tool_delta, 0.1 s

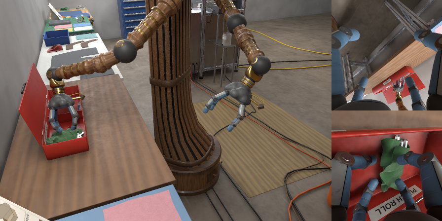R -538 709 1053, 18 86 -48, -46 -36 -81, 70, tips 0 -45 179, 45 0 179, 0 45 179, -45 0 179. L 232 608 959, -57 81 -15, 28 2 -96, 160, tips 0 89 179, 90 0 179, 0 -90 179, -90 0 179. Base. Camera 1599, -2 51 86, 100 3 0

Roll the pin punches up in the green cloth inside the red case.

R502503502499501500501t500500500i500500500m500500500r500500500 L500500500500500500499t500500500i501500499m500501500r500500499 B500500500
